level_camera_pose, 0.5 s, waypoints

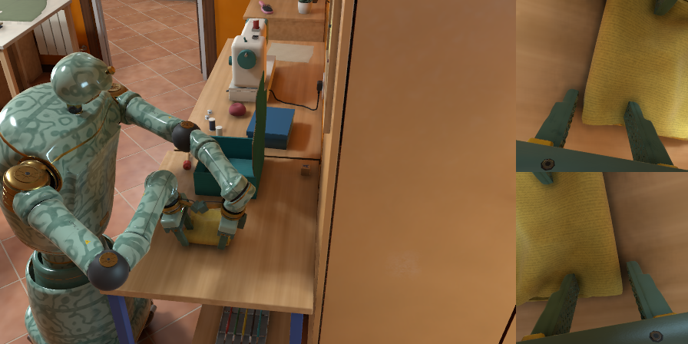R -213 1001 1104, 24 96 12, -12 15 -98, 51. L -104 1001 1088, -24 96 17, 13 -15 98, 49. Base. Camera 1026, 0 58 82, 100 0 0
R447750526524596512488515402051 L474750522476596517513485598049 B500500500

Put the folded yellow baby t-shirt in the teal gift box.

R447751526 L474751522
